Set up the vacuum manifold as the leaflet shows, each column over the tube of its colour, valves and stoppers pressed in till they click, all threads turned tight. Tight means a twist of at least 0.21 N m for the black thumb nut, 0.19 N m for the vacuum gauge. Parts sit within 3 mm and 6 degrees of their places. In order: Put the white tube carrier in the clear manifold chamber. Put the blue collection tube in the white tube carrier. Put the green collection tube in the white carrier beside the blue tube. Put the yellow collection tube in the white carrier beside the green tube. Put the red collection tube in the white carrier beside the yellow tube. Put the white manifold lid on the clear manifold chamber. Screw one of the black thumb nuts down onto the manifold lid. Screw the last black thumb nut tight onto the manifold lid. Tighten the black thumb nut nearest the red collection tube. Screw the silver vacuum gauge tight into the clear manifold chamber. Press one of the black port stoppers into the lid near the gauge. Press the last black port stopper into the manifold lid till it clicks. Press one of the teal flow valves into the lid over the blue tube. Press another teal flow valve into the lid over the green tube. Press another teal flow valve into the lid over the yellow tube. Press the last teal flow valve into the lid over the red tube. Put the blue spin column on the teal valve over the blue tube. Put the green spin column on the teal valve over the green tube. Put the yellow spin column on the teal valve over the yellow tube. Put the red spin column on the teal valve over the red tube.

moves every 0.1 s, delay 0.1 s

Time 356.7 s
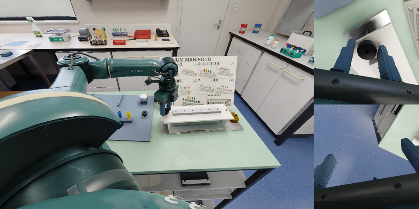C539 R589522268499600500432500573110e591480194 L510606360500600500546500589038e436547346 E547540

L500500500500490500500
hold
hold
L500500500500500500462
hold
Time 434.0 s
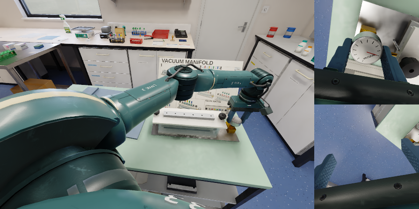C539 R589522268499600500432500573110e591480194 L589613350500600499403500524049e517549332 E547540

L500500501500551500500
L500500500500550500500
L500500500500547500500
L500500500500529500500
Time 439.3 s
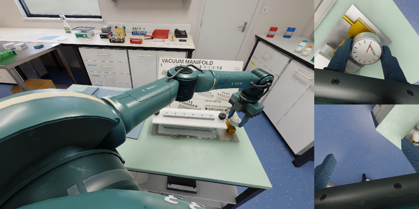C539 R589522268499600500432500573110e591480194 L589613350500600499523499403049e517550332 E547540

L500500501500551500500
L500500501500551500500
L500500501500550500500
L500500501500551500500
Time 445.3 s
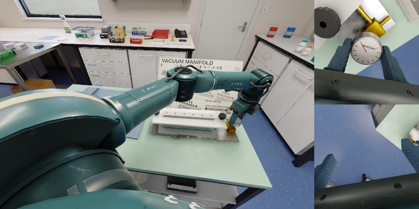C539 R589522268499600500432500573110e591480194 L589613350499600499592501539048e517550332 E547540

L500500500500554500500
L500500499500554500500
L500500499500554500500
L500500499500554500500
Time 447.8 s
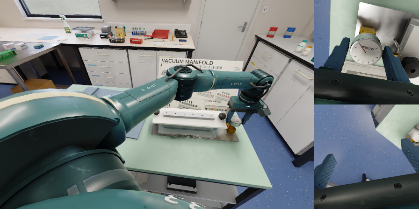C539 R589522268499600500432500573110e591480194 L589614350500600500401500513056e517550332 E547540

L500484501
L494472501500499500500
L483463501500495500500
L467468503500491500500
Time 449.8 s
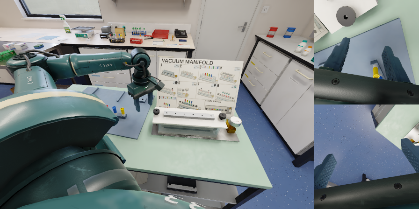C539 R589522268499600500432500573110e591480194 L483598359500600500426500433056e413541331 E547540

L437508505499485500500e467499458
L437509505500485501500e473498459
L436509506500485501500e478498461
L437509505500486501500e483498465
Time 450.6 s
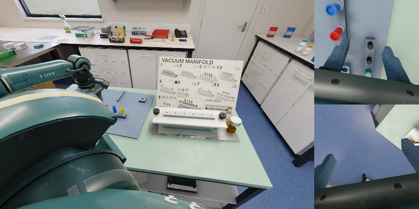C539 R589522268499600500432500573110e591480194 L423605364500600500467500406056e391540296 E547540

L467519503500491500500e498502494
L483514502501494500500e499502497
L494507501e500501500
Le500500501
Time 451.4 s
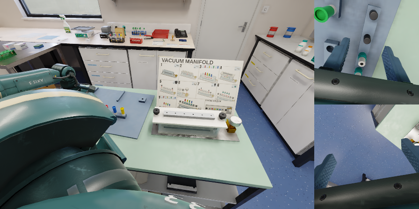C539 R589522268499600500432500573110e591480194 L410613365499600500479500402056e390541295 E547540

hold
hold
hold
hold
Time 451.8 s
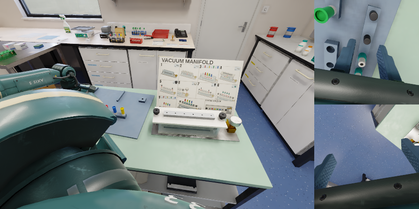C539 R589522268499600500432500573110e591480194 L410613365499600500479500402033e390541295 E547540

hold
L500503500
L500509499
L501514500
L501516500
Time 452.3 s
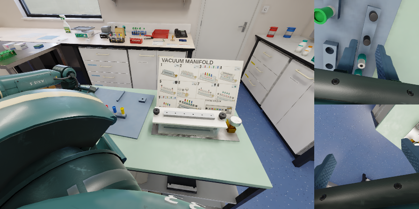C539 R589522268499600500432500573110e591480194 L410615365499600500479500402032e390541295 E547540

L500514500
L500510500
L500505500
L500502500
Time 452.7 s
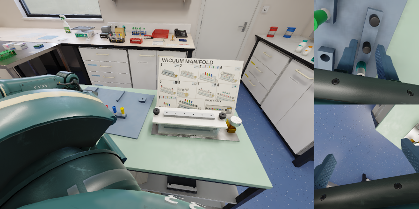C539 R589522268499600500432500573110e591480194 L410621365499600500479500402032e391542297 E547540

hold
hold
L500500500500500500468
hold
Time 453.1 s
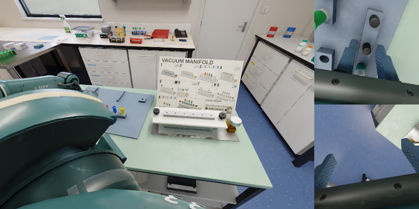C539 R589522268499600500432500573110e591480194 L410621365499600500479500402031e391542297 E547540

hold
hold
hold
hold
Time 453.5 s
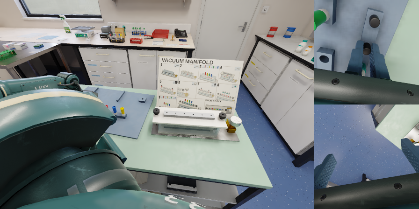C539 R589522268499600500432500573110e591480194 L410621365499600500479500402013e391542297 E547540

L500498500
L500490500e499502497
L502480500e498500495
L514470499e498497497
Re499499500 L530465497499499500500e501495502
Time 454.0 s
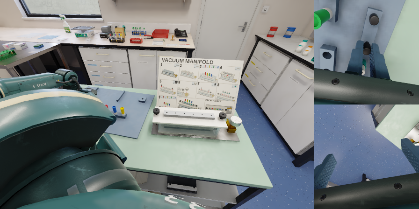C539 R589522268499600500432500573110e591480194 L411616365499600500479500402012e391542295 E547540

L546472496e503497510
L557482495499499500500
L562486496500499500500
L561487495500498499500
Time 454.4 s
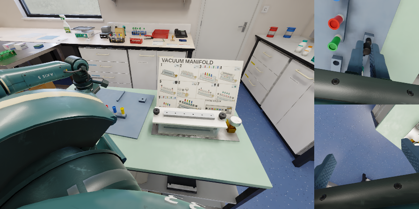C539 R589522268499600500432500573110e590480194 L430605364499600500480499402012e392540300 E547540

L562487495
L562487495500499500500e519505538
L562487495500499500500
L561487496500498499500
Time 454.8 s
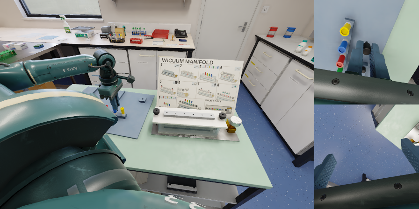C539 R589522268499600500432500573110e590480194 L457599361499600500482500402012e399541314 E547540

L562487495
L561488495500499500500
L561491495500498500500
L563495495
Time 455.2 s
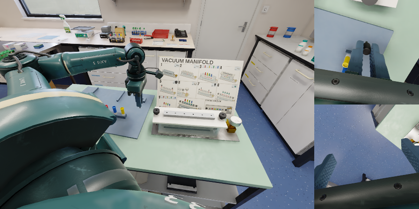C539 R589522268499600500432500573110e590480194 L488593359499600500485500401012e420541337 E547540

L563499495500499499500
L562501495500498499500e555499526
L563502495e558498522
L563503496500499500500e559499516
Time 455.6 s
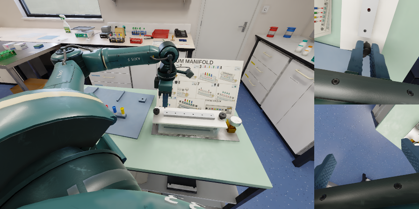C539 R589522268499600500432500573110e590480194 L513592357499600499487499401012e438542347 E547540

L563503496e561501511
L562502496501499499500e559500504
L560503496501498499500e557500500
L556503496e555500495
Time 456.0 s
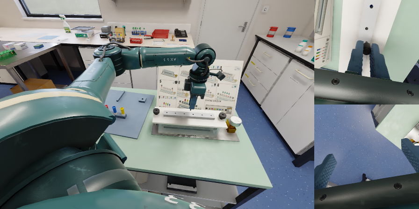C539 R589522268499600500432500573110e590480194 L541594354499600499489499401012e466541352 E547540

L544505497
L529507498501499499500
L513506500
L504502501
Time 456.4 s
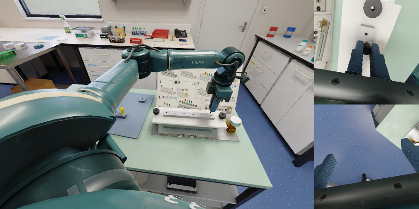C539 R589522268499600500432500573110e590480194 L560596353499600499491499400012e485542349 E547540

L500501501
hold
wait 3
L499500501
hold
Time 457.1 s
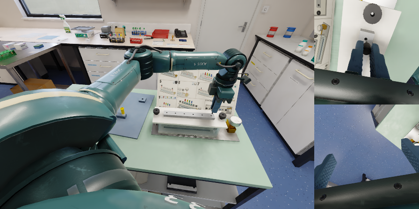C539 R589522268499600500432500573110e590480194 L561597353500600500491500400012e486542349 E547540

hold
hold
L501503500
L501507500
L501508500
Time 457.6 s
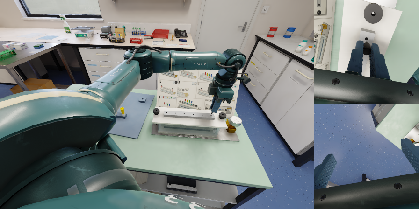C539 R589522268499600500432500573110e590480194 L561598353500600500491499400012e486543349 E547540

L501507500
L500505500
L500504500
L500503500
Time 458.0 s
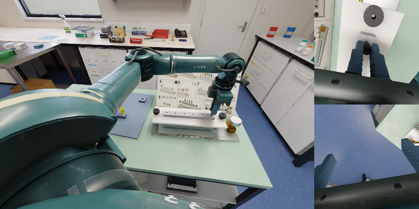C539 R589522268499600500432500573110e590480194 L561601353500600499491499400012e486544349 E547540

hold
hold
hold
L500503500
L500507500
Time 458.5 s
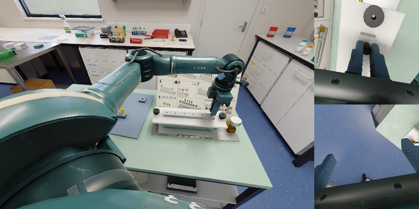C539 R589522268499600500432500573110e590480194 L561601353500600500491499400012e486544349 E547540

L500510500
L500510500
L500510500
L500514500
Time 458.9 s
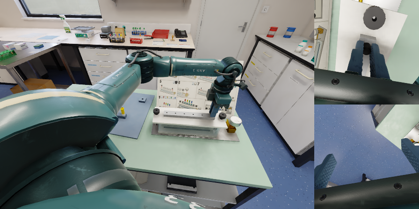C539 R589522268499600500432500573110e591480194 L562604353500600500491500400012e486546349 E547540

L500515500
L500513500
L500508500
L500504500
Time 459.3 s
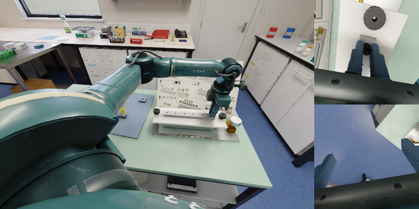C539 R589522268499600500432500573110e591480195 L562604354500600500491500400013e487546350 E547540

L500499500
L500496500
L500495500
hold
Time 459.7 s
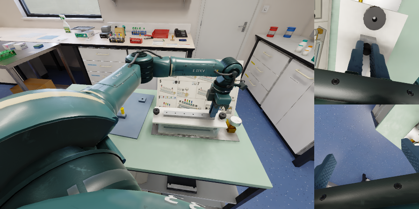C539 R589522268499600500432500573110e590480194 L561604353500600499491499400012e486546349 E547540

hold
L500495500500500500520
hold
hold
hold
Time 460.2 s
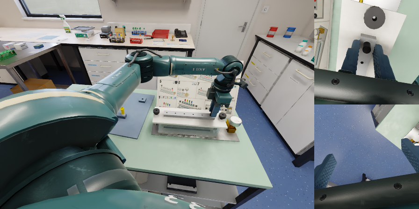C539 R589522268499600500432500573110e590480194 L562602353500600499491499400028e486545349 E547540

hold
hold
L499495499
L499485500
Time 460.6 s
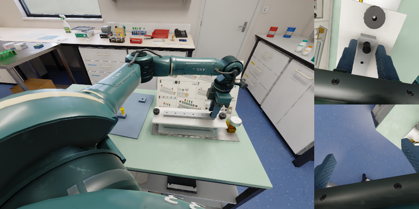C539 R589522268499600500432500573110e590480194 L561603353500600499491499400032e486545349 E547540

L486481501500501500500
L464486503
L446493504500501500500
L439499504499502500500
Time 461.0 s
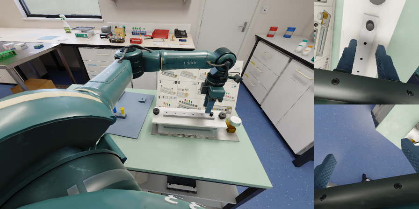C539 R589522268499600500432500573110e590480194 L551596354500600500490500401032e478543351 E547540

L437502504
L436502504500501501500
L435502504500502501500
L436503504
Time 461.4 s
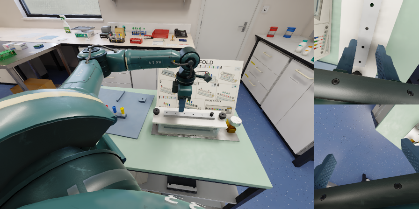C539 R589522268499600500432500573110e590480194 L523596356500600500488500401032e451543351 E547540

L436503505499501501500
L436503505500502501500
L436504504500502500500
L437506504
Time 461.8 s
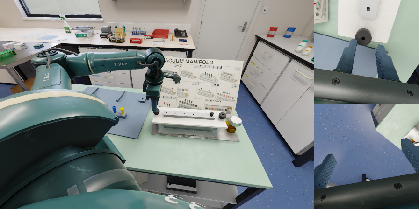C539 R589522268499600500432500573110e590480194 L495597358500600500485500401032e425542340 E547540

L437508504499502501500e456497461
L439510504e462499460
L439511504500501500500e466498458
L438511504500501500500e471498458
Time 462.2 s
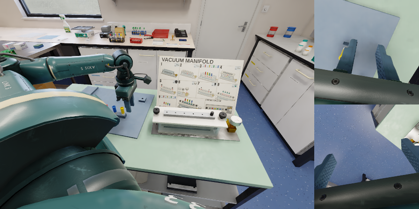C539 R589521268499600500432500573110e590480194 L463601360500600499482499402032e401540318 E547540

L437511505500502501500
L437512505500502501500
L439514504
L442517504500501500500e490499474
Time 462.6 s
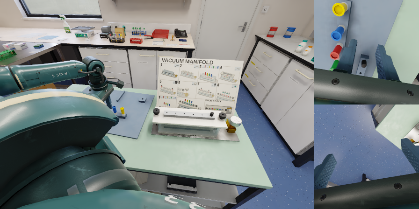C539 R589522268499600500432500573110e590480194 L436607362500600499480499402032e393539302 E547540

L454521503500502500500e494501483
L471525502e498504495
L486525501
L496522501
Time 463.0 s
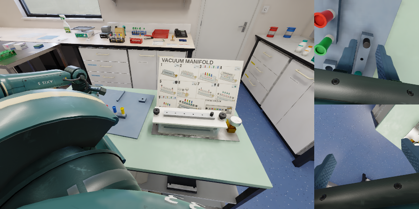C539 R589522268499600500432500573110e590480194 L422616363500600499479499402032e391540297 E547540

L500515500
L501507500
hold
hold
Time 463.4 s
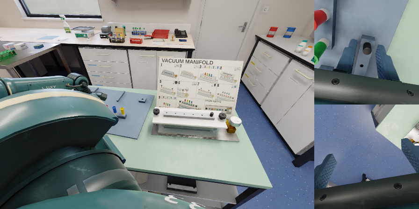C539 R589522268499600500432500573110e591480194 L421622363500600499479499402032e392540299 E547540

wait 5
L500500500500500500468
hold
L500500499
hold
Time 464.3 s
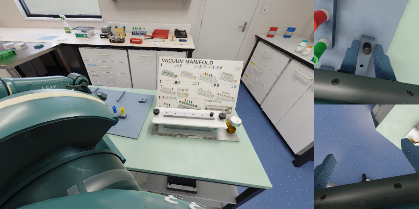C539 R589522268499600500432500573110e591480194 L421622363500600499479499402021e392540299 E547540

hold
hold
L500494500
L500484500
